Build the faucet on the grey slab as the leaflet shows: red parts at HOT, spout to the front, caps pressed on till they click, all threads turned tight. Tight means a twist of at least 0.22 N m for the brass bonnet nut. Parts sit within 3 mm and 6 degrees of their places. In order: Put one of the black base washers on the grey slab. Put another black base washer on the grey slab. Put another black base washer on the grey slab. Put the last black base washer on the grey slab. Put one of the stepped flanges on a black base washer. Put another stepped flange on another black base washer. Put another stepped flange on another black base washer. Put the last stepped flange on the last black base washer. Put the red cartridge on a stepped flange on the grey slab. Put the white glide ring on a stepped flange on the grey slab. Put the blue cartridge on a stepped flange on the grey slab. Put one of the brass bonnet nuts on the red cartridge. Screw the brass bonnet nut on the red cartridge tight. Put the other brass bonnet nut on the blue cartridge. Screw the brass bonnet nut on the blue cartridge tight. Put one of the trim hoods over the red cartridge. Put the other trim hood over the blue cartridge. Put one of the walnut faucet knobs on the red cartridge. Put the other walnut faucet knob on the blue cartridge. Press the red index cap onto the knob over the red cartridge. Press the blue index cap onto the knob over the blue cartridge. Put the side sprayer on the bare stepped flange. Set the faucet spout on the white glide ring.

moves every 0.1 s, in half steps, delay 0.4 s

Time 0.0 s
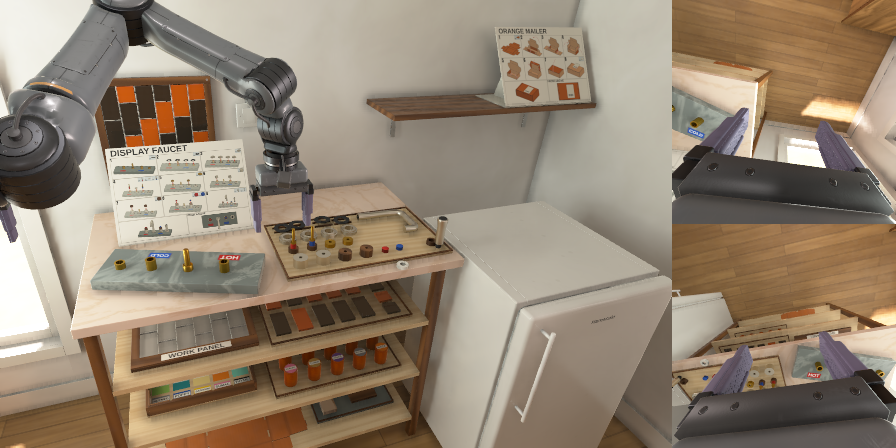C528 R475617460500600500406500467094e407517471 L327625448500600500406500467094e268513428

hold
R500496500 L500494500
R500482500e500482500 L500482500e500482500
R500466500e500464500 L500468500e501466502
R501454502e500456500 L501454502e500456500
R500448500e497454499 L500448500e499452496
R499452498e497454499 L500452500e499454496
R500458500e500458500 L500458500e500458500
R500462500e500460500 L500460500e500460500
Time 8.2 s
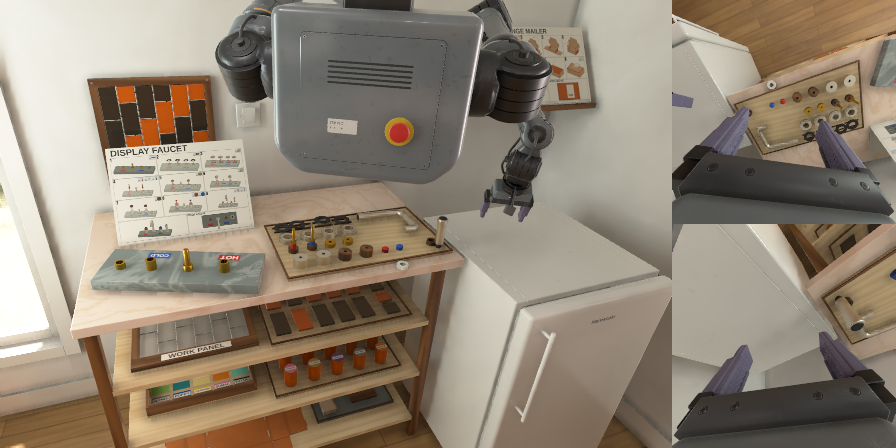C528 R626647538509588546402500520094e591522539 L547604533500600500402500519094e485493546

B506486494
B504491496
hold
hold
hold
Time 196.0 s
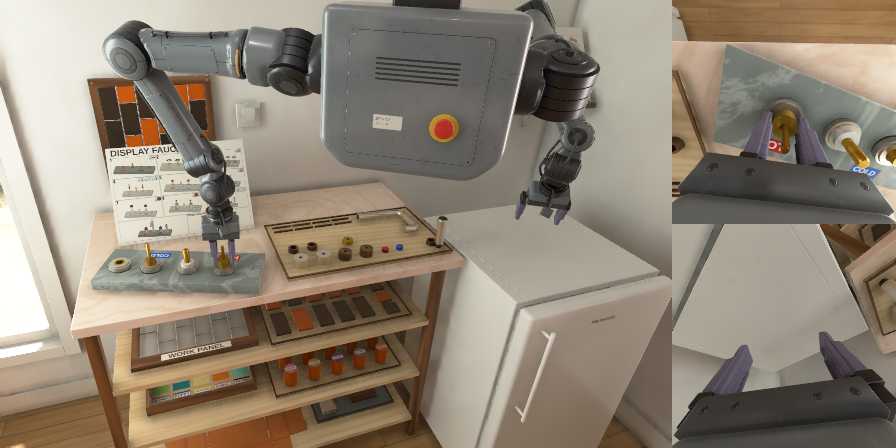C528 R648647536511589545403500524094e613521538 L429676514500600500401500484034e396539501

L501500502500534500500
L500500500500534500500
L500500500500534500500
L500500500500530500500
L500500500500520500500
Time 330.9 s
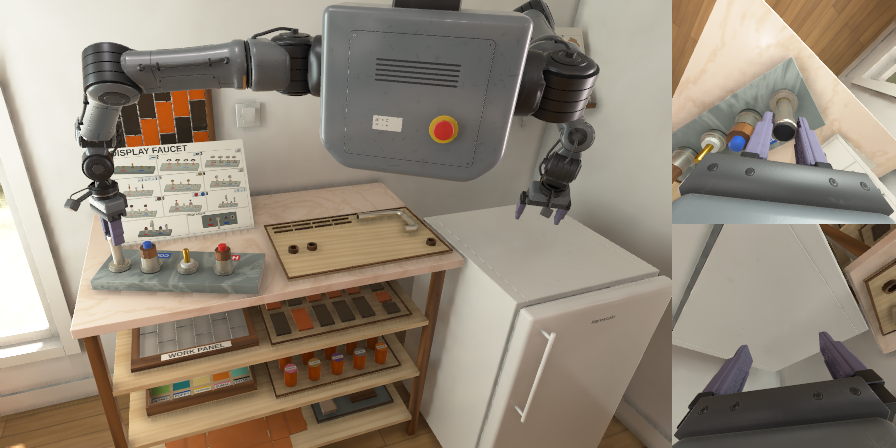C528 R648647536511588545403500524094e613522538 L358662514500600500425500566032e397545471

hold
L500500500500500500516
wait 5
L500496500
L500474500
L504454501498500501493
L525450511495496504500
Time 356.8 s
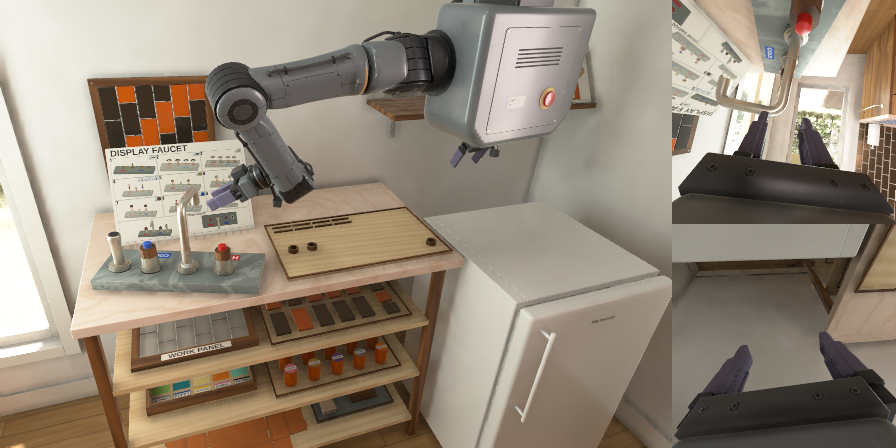C528 R623647642477588541412500452094e596521620 L425630514414551501500501400042e455551461

done
